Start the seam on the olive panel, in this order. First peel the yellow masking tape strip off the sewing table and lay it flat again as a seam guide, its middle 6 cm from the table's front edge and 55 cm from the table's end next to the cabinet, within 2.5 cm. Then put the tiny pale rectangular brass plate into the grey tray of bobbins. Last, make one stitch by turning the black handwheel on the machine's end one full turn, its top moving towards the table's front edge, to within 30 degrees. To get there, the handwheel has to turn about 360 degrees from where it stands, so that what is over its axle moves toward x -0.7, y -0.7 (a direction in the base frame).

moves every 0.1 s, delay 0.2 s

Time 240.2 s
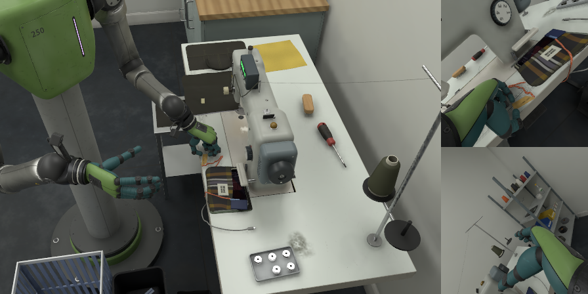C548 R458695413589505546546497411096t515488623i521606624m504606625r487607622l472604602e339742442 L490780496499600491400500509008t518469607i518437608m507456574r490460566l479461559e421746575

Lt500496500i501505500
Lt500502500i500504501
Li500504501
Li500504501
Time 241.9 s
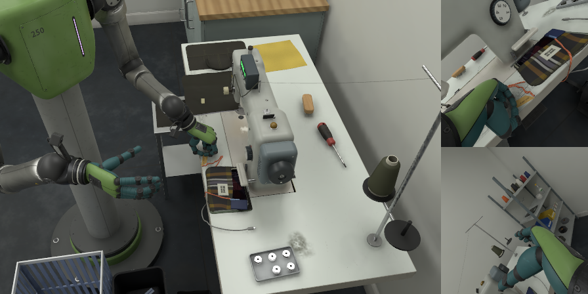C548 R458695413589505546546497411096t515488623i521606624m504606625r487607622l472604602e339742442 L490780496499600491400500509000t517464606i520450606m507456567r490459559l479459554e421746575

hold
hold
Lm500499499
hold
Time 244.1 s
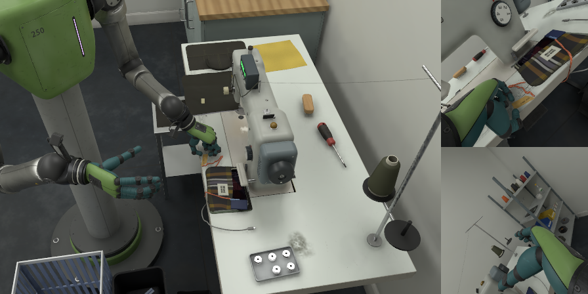C548 R458695413589505546546497411096t515488623i521606624m504606625r487607622l472604602e339742442 L490780496500600491400501509009t517469606i517434607m506456573r490461564l479461559e420746576

L502501500t501492497i501506497m500501498r500499498l501500498
L502501500t501487495i502510495m500500497r500500497
L502500499i501508497m500500497r500500497l501500497
Lt499507503i499496503m500500502r500500502l500500502
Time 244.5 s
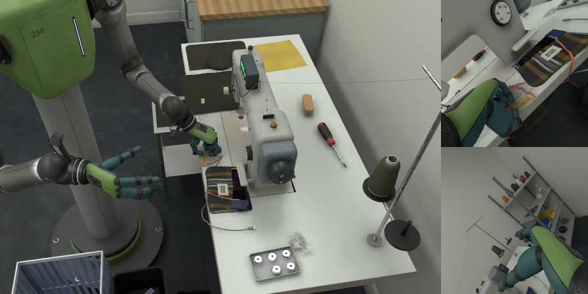C548 R458695413589505546546497411096t515488623i521606624m504606625r487607622l472604602e339742442 L491780496500600491400501509002t518465604i518439605m506457572r490460564l479461558e421746575

L502500500l500500502
Lr500500502
L502501500m500500502r500500502l500500501
Li499498501m500500501
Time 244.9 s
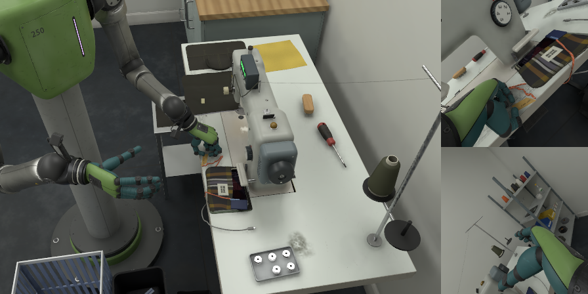C548 R458695413589505546546497411096t515488623i521606624m504606625r487607622l472604602e339742442 L491780496501600491400501509005t517467605i518438607m506456573r490460565l479461559e421746575

L502502500t501502501i500498501
Lt501501502
L502502500
hold
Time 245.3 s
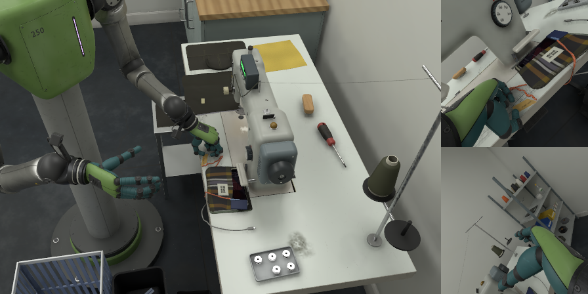C548 R458695413589505546546497411096t515488623i521606624m504606625r487607622l472604602e339742442 L492780496501600491400501509008t517470606i518437607m506457574r490460566l479461560e422746575

hold
Li500501500
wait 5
L499500500
L498498500
L496497500
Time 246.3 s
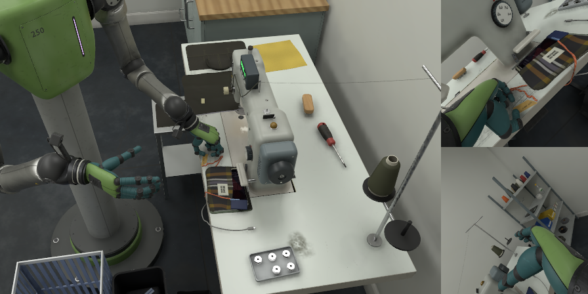C548 R458695413589505546546497411096t515488623i521606624m504606625r487607622l472604602e339742442 L493780496500600491400501509008t518470606i518437608m506457574r490460566l479461560e422746575

L495497500
L495500501t500499499
L496502501
L498501500
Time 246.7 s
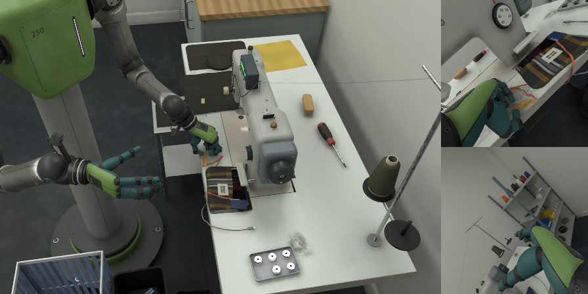C548 R458695413589505546546497411096t515488623i521606624m504606625r487607622l472604602e339742442 L491779496500600491400501509008t518470607i518437608m506457574r490460566l479461560e421746575

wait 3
L500500500
hold
L500501500
hold
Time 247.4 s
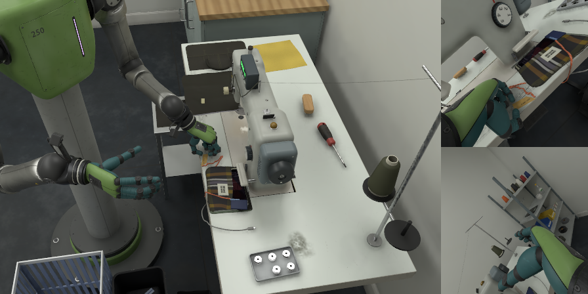C548 R458695413589505546546497411096t515488623i521606624m504606625r487607622l472604602e339742442 L490779496500600491400501509007t518469606i518437608m506457574r490460566l479461560e420746575

L500501500
L500502500
L501502500
L502501500
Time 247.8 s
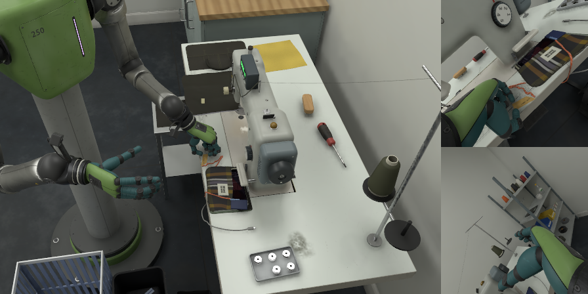C548 R458695413589505546546497411096t515488623i521606624m504606625r487607622l472604602e339742442 L490780496500600491400501509007t518469606i518437608m506457574r490460566l479461560e420746575

L502501500
L502501500
L502501500
L503501500t499500500i499499500
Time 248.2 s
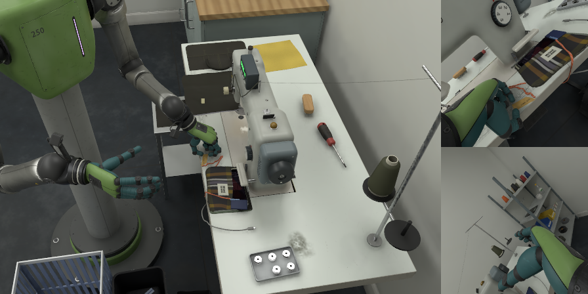C548 R458695413589505546546497411096t515488623i521606624m504606625r487607622l472604602e339742442 L491780496501600491400501509007t518469606i518437608m506457574r490460566l479461560e421746575

hold
L503502500
L504501500
hold
L504501500t500498499i500501500
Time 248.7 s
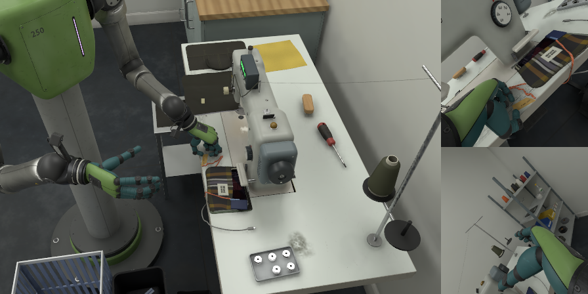C548 R458695413589505546546497411096t515488623i521606624m504606625r487607622l472604602e339742442 L491780496500600491400501509009t517470607i518436608m506457574r490460566l479461560e421746575

L505501500
L505501500t500497499
Lt500496498
L504501501t500495498
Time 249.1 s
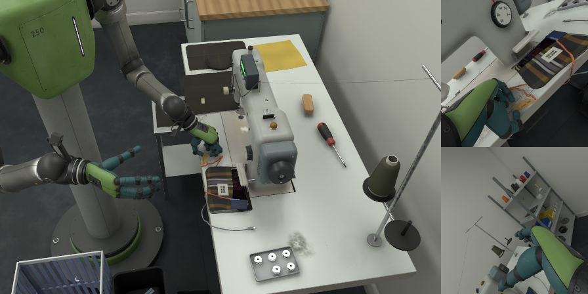C548 R458695413589505546546497411096t515488623i521606624m504606625r487607622l472604602e339742442 L491780495500600491400501509010t517472608i518437608m506457574r490460566l479461560e422746575

Lt500494497
Lt500493497
L504501500
L504501500500501500500t500492497
L504501500501504500500t500492496
L504500500504504499500t501491496
L504500499506502499500
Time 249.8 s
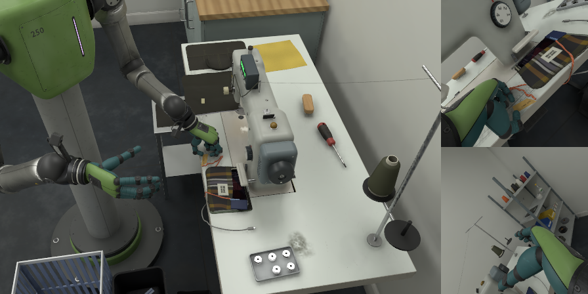C548 R458695413589505546546497411096t515488623i521606624m504606625r487607622l472604602e339742442 L492780495500600491401501511011t517472607i518437608m506457574r490460566l479461560e422746575

L504500499507501499500t500490495
L504500499509500498500t500490496
L504500499509500498500
L505500499509500499500
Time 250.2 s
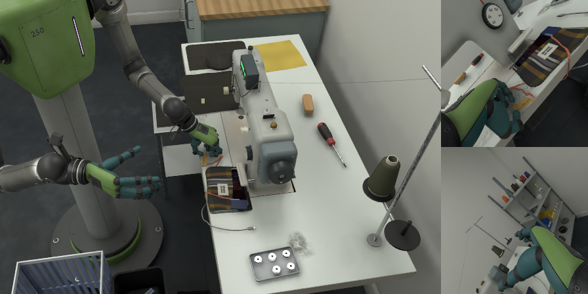C548 R458695413589505546546497411096t515488623i521606624m504606625r487607622l472604602e339742442 L491780495500600499401501514010t518472607i518437608m506457574r490460566l479461560e424746574

L505500499509499499500e513499490
L505500499509498498500e519497493
L505500500508495499500t500490496i500499500e517498492
L505500501504490499500t501491497e511499490
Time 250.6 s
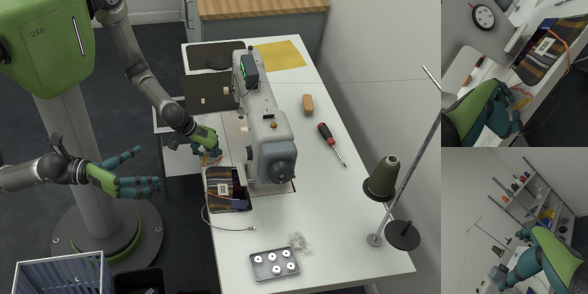C548 R458695413589505546546497411096t515488623i521606624m504606625r487607622l472604602e339742442 L491780495503599514401501513010t517472607i518437608m506457574r490460566l479461560e427746569

L505501502501487499500e511498491
L505501502500486500500e509499490
L505501502501486500500i500501500e504500487
L505501502501486500500
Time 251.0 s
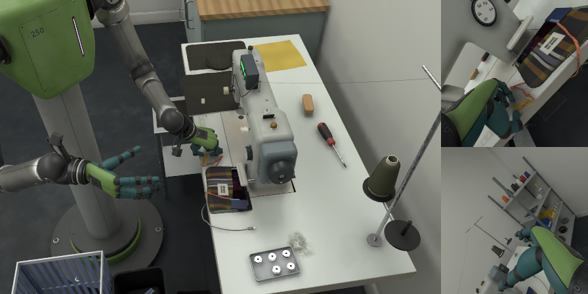C548 R458695413589505546546497411096t515488623i521606624m504606625r487607622l472604602e339742442 L491780496501598519400501499011t517472608i518436608m506457574r490460566l479461560e433745566

L503501502500486500500
L499501502500486500500
L499501502501489500500t500500499
Lt500501500i500500501
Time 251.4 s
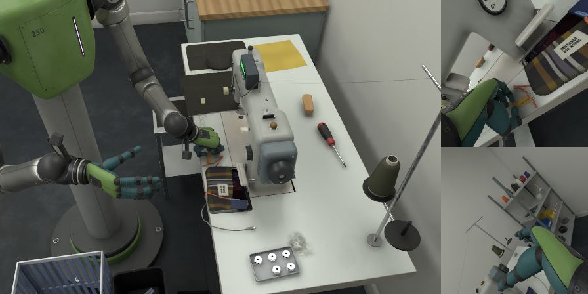C548 R458695413589505546546497411096t515488623i521606624m504606625r487607622l472604602e339742442 L493780497497598519402501478003t518464605i518437607m506457574r490460566l479461560e433745560

Lt500502500
L500501500500500500500t500503501
Lt500503501i499499501
Lt500503501
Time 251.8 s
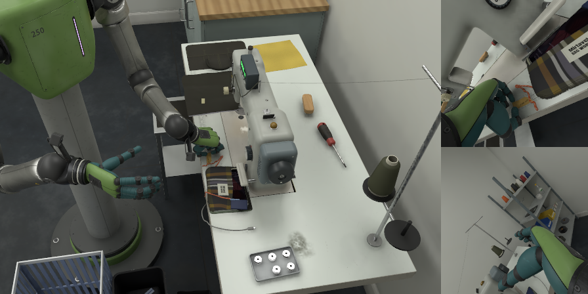C548 R458695413589505546546497411096t515488623i521606624m504606625r487607622l472604602e339742442 L493780497496598519404501471004t518465605i518438607m506457574r490460566l479461560e432745557

hold
Lt500502500
Lt500501500i499498501
hold
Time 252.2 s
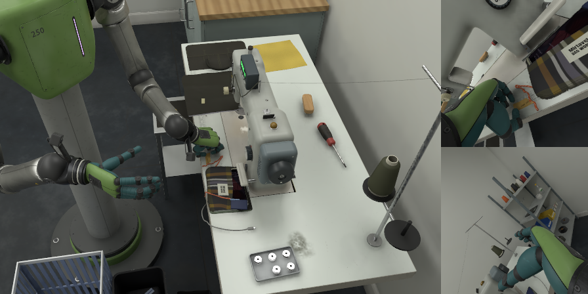C548 R458695413589505546546497411096t515488623i521606624m504606625r487607622l472604602e339742442 L493780497496598519404501471007t518469606i518438607m506457574r490460566l479461560e432745557

Lt500501501
hold
hold
hold
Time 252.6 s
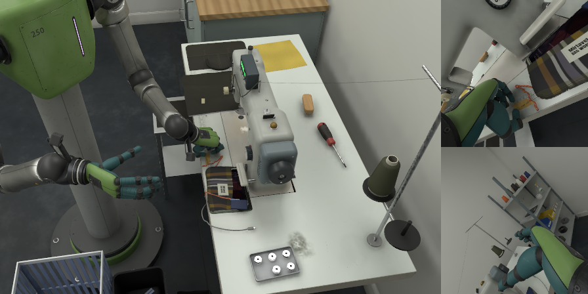C548 R458695413589505546546497411096t515488623i521606624m504606625r487607622l472604602e339742442 L493780497496598519404501471008t518469606i518437607m506457574r490460566l479461560e432745557

hold
hold
Li499498502
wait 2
Lt499500500
hold
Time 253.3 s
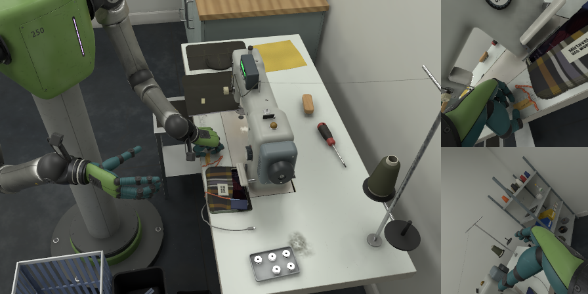C548 R458695413589505546546497411096t515488623i521606624m504606625r487607622l472604602e339742442 L493780497496598519404501471008t518470607i518437608m506457574r490460566l479461560e432745557

hold
hold
hold
hold
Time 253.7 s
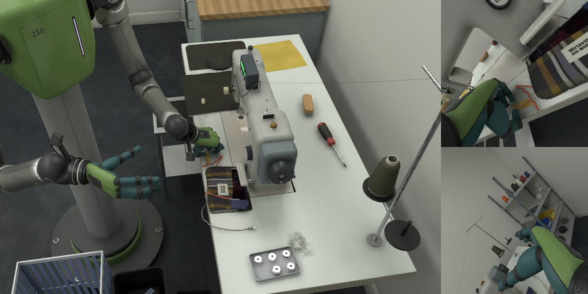C548 R458695413589505546546497411096t515488623i521606624m504606625r487607622l472604602e339742442 L493780497496598519404501471008t517469606i518437608m506457574r490460566l479461560e432745557

hold
Lt501500500
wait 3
Lt500499500
hold
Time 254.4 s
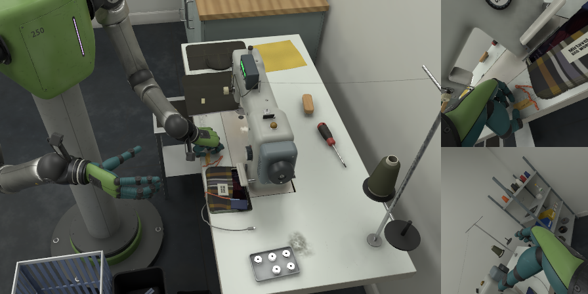C548 R458695413589505546546497411096t515488623i521606624m504606625r487607622l472604602e339742442 L493780497496598519404501471008t518469606i518437608m506457574r490460566l479461560e432745557

hold
hold
hold
hold
hold
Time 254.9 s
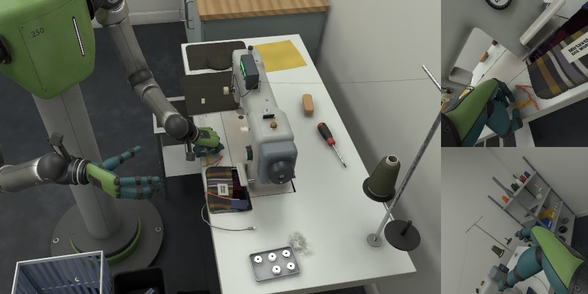C548 R458695413589505546546497411096t515488623i521606624m504606625r487607622l472604602e339742442 L493780497496598519404501471007t518469607i518437608m506457574r490460566l479461560e432745557

Lt499501500i499497501
hold
hold
hold
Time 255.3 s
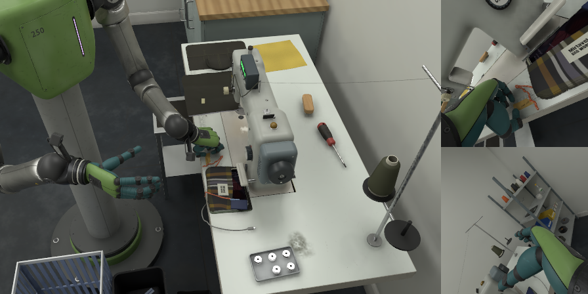C548 R458695413589505546546497411096t515488623i521606624m504606625r487607622l472604602e339742442 L493780497496598519404501471008t517469606i518437608m506457574r490460566l479461560e432745557

hold
Lt501500500i500499501
hold
hold
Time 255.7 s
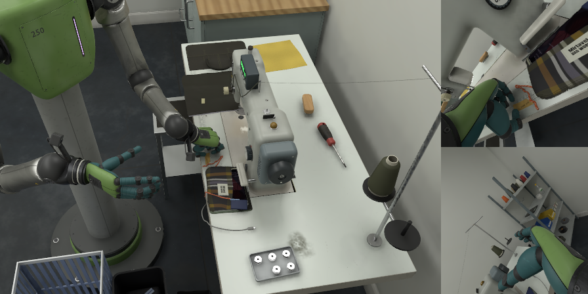C548 R458695413589505546546497411096t515488623i521606624m504606625r487607622l472604602e339742442 L492780497496598519404501471008t517469606i518436608m506457574r490460566l479461560e432745557

Lt500500499
Li499499501
hold
hold
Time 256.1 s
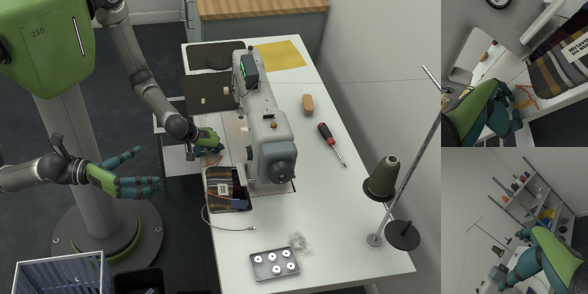C548 R458695413589505546546497411096t515488623i521606624m504606625r487607622l472604602e339742442 L493780497496598519404501471008t518469606i518436608m506457574r490460566l479461560e432745557

L500500500
L500498501
L500497501
L500497502t500499500i500501500
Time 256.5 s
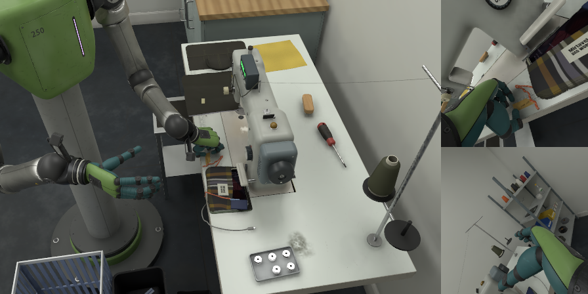C548 R458695413589505546546497411096t515488623i521606624m504606625r487607622l472604602e339742442 L493780497496598519404501471008t518469605i518436608m506457574r490460566l479461560e432745557

L500496504i500501499
L500496505i500501499
L500496506
L500496508
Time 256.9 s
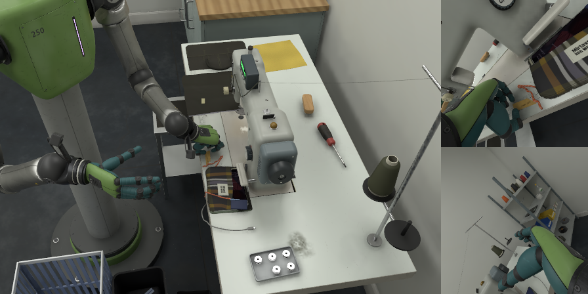C548 R458695413589505546546497412096t515488623i521606624m504606625r487607622l472604602e339742442 L492778498496598519404501471008t518469606i518436608m506457574r490460566l479461560e432745558

L499496508
L499496506t500501500
hold
hold
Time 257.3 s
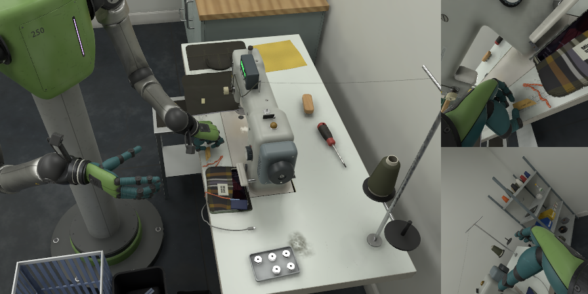C548 R458695413589505546546497412096t515488623i521606624m504606625r487607622l472604602e339742442 L492776501496598519404501471007t518469606i518436608m506457574r490460566l479461560e432745560

L500500500
hold
hold
hold
Lt499500500
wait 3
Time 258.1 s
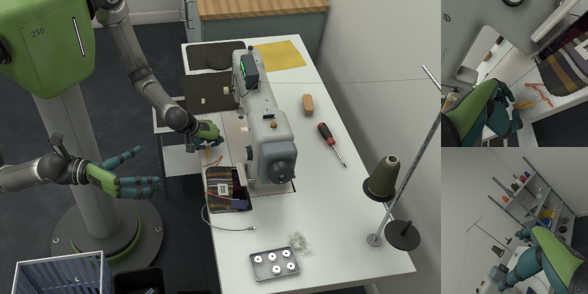C548 R458695413589505546546497411096t515488623i521606624m504606625r487607622l472604602e339742442 L492776502495598519404501471008t517469605i518436608m506457574r490460566l479461560e431745561

hold
hold
Lt501500500
hold
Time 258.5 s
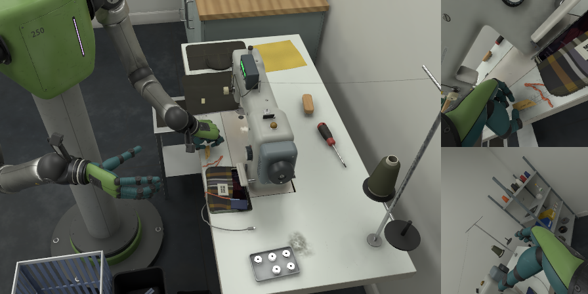C548 R458695413589505546546497411096t515488623i521606624m504606625r487607622l472604602e339742442 L492776502496598519404501471008t517469605i518436608m506457574r490460566l479461560e431745561

hold
Lt500501500
hold
hold
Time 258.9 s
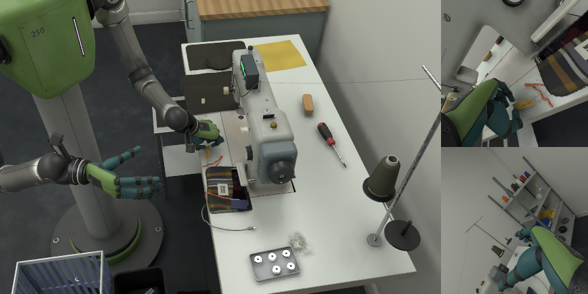C548 R458695413589505546546497411096t515488623i521606624m504606625r487607622l472604602e339742442 L492776502495598519404501471008t518469605i518436608m506457574r490460566l479461560e431745561

hold
hold
hold
hold
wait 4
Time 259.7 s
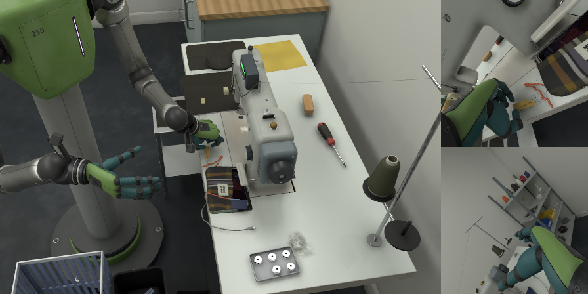C548 R458695413589505546546497411096t515488623i521606624m504606625r487607622l472604602e339742442 L492776502495598519404501471009t518470605i518436608m506457574r490460566l479461560e431745561

hold
hold
hold
hold
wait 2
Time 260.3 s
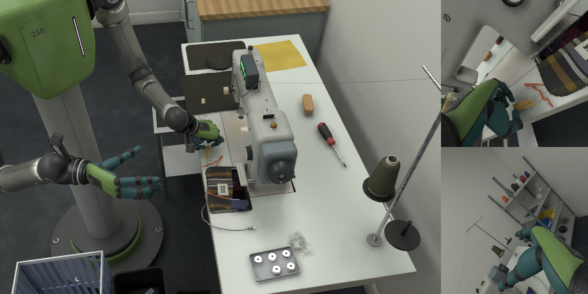C548 R458695413589505546546497411096t515488623i521606624m504606625r487607622l472604602e339742442 L492776502495598519404501471009t518470605i518436608m506457574r490460566l479461560e431745561

hold
hold
hold
hold
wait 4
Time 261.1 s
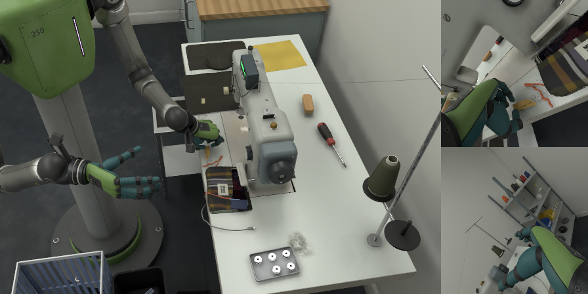C548 R458695413589505546546497411096t515488623i521606624m504606625r487607622l472604602e339742442 L492776502495598519404501471009t518470605i518436608m506457574r490460566l479461560e431745561

hold
hold
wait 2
L499493509500499500500t499503501i500497500
L499487517499498500500t498509503i499493500
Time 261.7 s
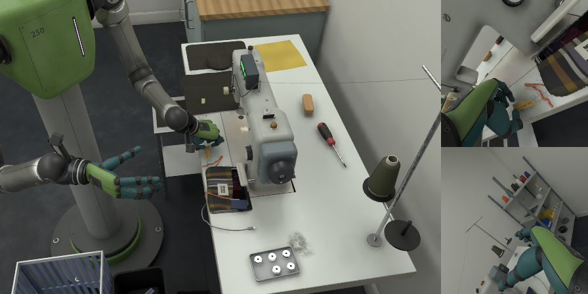C548 R458695413589505546546497411096t515488623i521606624m504606625r487607622l472604602e339742442 L492776502495598519404501471009t518470605i518436608m506457574r490460566l479461560e431745561

L500488523499497500500t498510503
L501491525500497500500t498508501
L502497526500496500500t500504499
L503501527499496500500t500501498e497498521
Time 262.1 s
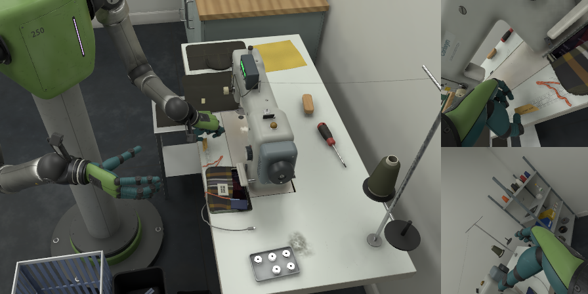C548 R458695413589505546546497412096t515488623i521606624m504606625r487607622l472604602e339742442 L492772510495598518405501468021t516479608i517430608m506457574r490460566l479461560e431745565

L504505527t501499499
L505506527500498500500t501498499
L505507526t501497499
L505507526
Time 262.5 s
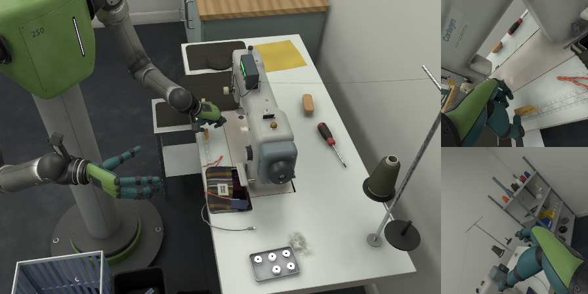C548 R458695413589505546546497412096t515488623i521606624m504606625r487607622l472604602e339742442 L494772522494598516407500464023t516480607i517429608m506457574r490460566l479461560e429745574

L504507523
L503505517
L502503509t500500501
L501501503
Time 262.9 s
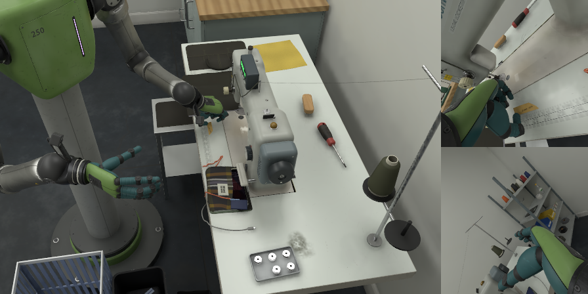C548 R458695413589505546546497412096t515488623i521606624m504606625r487607622l472604602e339742442 L496775532494598516407500463020t517478606i517429608m506457574r490460566l479461560e426743583

hold
Lt501500500
L500500500
hold
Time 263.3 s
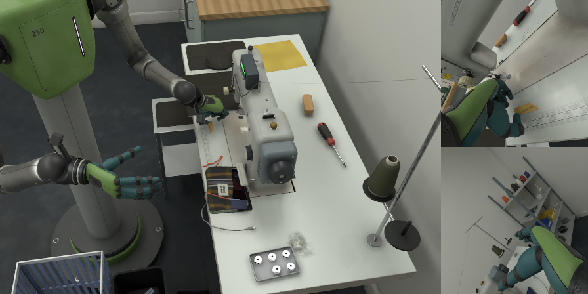C548 R458695413589505546546497411096t515488623i521606624m504606625r487607622l472604602e339742442 L496776534494598517407500463020t517478607i517429608m506457574r490460566l479461560e426743585

hold
hold
hold
Lt499500500
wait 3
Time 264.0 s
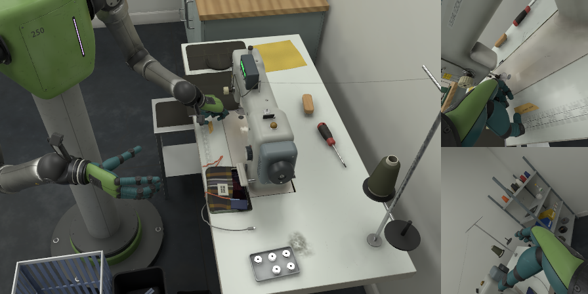C548 R458695413589505546546497411096t515488623i521606624m504606625r487607622l472604602e339742442 L496776534494598517407501463020t517478607i517429608m506457574r490460566l479461560e426743585

L501500500t499504501i499496500
L503500499t497511503i499491501
L504500499t496512503
L503500500t497509502
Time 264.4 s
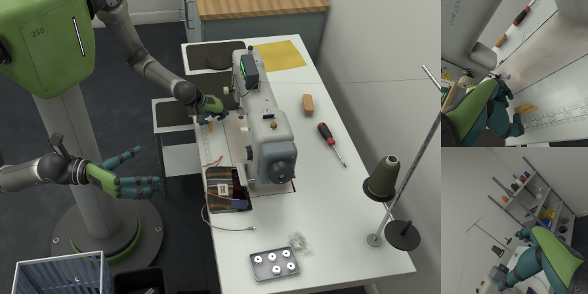C548 R458695413589505546546497411096t515488623i521606624m504606625r487607622l472604602e339742442 L496776534494598517407501463021t516479607i517428608m506457574r490460566l479461560e426743585

hold
Lt500501500
Lt502499499
Lt502498499
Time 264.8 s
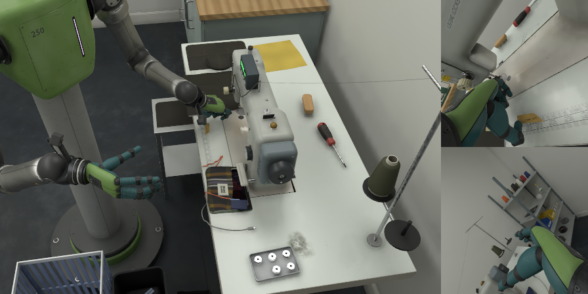C548 R458695413589505546546497411096t515488623i521606624m504606625r487607622l472604602e339742442 L498776533494598517407501463037t513491610i516421609m506457574r490460566l479461560e427743584

Lt502497499
Lt502497499
hold
hold
